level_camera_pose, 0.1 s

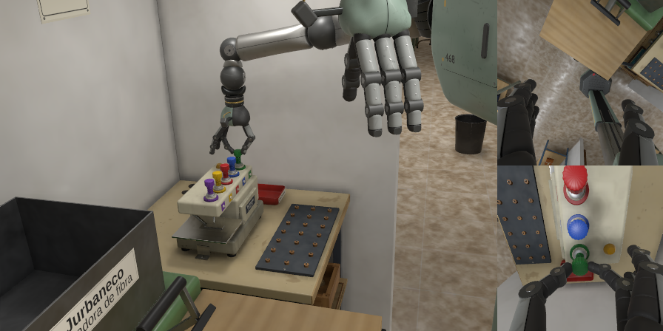R -74 564 1541, -2 100 1, -95 -2 30, 20, tips 0 -20 144, 23 78 145, 0 18 146, -23 78 145. L 139 179 624, 0 100 0, -16 0 99, 126, tips 0 76 145, 23 -74 147, 0 -74 147, -23 -74 147. Base. Camera 803, -3 37 93, 100 7 0
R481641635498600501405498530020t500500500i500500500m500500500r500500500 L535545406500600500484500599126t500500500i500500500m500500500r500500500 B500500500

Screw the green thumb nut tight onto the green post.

R482642635499600501427498568005t500515494m500478490
